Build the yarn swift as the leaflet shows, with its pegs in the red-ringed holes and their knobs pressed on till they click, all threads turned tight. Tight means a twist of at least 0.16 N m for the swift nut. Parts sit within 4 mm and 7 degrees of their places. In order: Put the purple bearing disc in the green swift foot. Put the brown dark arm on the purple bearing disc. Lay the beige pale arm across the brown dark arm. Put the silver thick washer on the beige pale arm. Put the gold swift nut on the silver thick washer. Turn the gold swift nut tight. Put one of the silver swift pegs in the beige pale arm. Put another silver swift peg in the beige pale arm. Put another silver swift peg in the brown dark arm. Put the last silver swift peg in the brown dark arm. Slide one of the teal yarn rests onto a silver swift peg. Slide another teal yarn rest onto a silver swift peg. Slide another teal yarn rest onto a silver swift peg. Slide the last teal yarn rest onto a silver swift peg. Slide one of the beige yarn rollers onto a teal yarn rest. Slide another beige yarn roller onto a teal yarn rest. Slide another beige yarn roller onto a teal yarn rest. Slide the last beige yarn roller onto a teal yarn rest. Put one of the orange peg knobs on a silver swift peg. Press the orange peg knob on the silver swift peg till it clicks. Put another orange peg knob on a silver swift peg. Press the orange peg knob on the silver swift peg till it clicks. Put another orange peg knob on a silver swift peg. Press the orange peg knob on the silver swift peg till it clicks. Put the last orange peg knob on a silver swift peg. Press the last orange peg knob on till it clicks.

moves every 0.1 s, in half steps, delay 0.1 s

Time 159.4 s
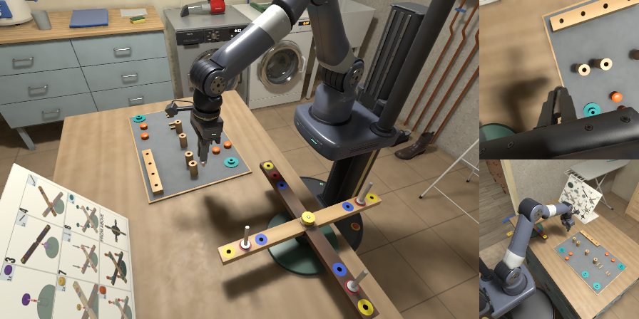C542 R482626386486599494458500591008e547523435

R609478483
R609480483
R609482483
R609486483
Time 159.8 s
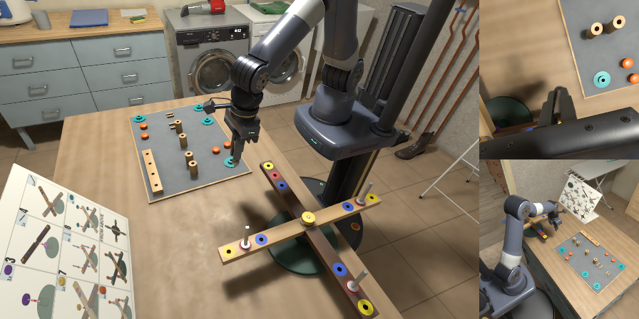C542 R506622382486599494459500591008e562516438

R606492484
R593498485499502498500
R568508490
R540516496
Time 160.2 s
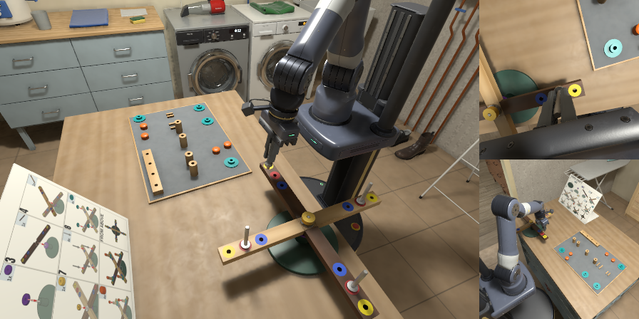C542 R527622379487599494459500591008e571512440

R516512498
R504506501
hold
hold
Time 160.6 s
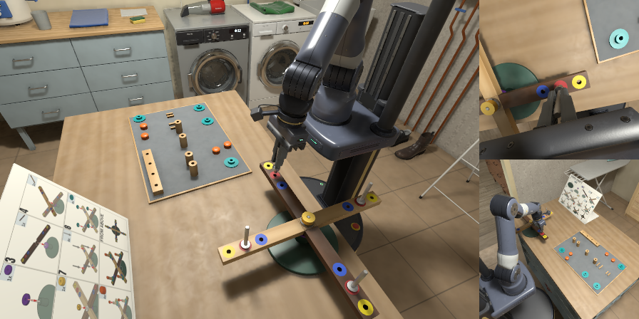C542 R529624379487599494459500591008e571512439

hold
hold
hold
R499498502
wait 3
R501508502
R501516502
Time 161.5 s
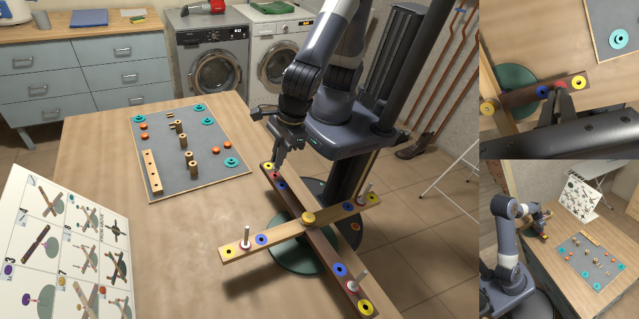C542 R528625379487599494459500591008e571513439

R501514502
R499506502499500502500
R499502502
R501502502
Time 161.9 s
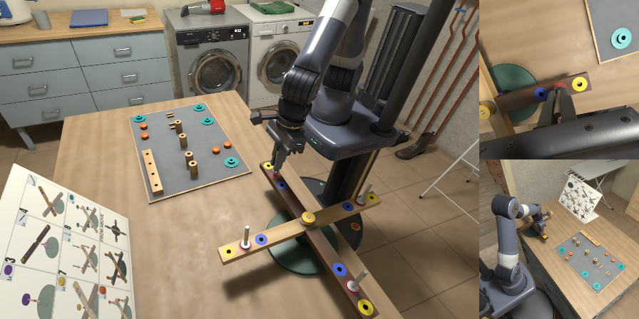C542 R528627379486599494459500591008e570513438

R501506502
R501508502
R501508502
R501508502
